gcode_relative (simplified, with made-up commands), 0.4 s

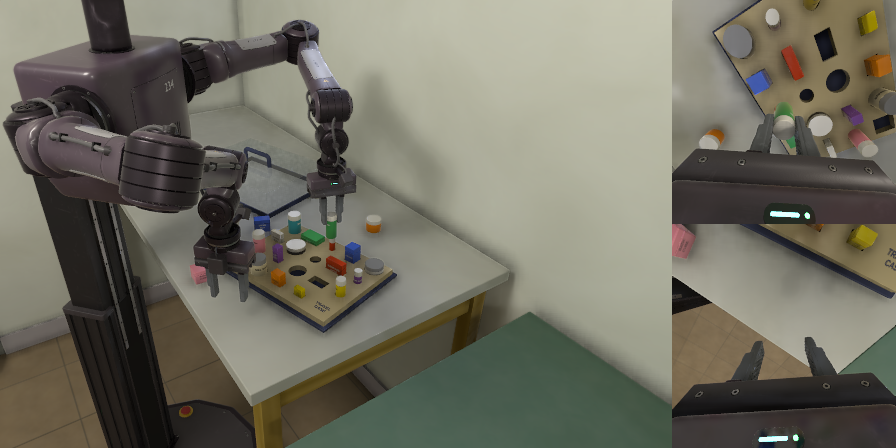R 286 -89 101, 0 0 -100, 100 2 0, 53. L 426 213 134, 1 0 -100, -85 -53 -1, 26. Base. Camera 694 -855 771, -20 84 -51, 97 24 2

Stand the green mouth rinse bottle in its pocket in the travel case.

T1 G91 G1 X0.1 Y-0.7 Z-0.1
T2 G91 G1 X-29.4 Y-27.9 Z-38.0 A-0.2 B0.3 C1.1 S21.6
